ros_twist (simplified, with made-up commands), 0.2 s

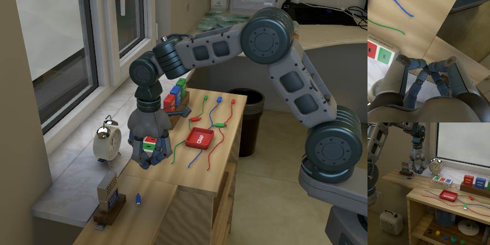R 439 -463 83, 1 0 -100, 86 52 1, 25, tips 0 -22 156, 12 0 152, 0 22 157, -17 0 154. Camera 767 321 694, -41 -76 -50, -88 47 1

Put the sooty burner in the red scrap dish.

twist: {linear: {x: -0.202, y: -0.113, z: -0.002}, angular: {x: 0.03, y: 0.01, z: -0.48}}
gripper: {position: 0.010}
thumb: {thumb_x: 0.000, thumb_y: 0.000, thumb_z: 0.000}
index: {index_x: 0.000, index_y: 0.000, index_z: 0.000}
middle: {middle_x: 0.000, middle_y: 0.000, middle_z: 0.000}
ring: {ring_x: 0.000, ring_y: 0.000, ring_z: 0.000}
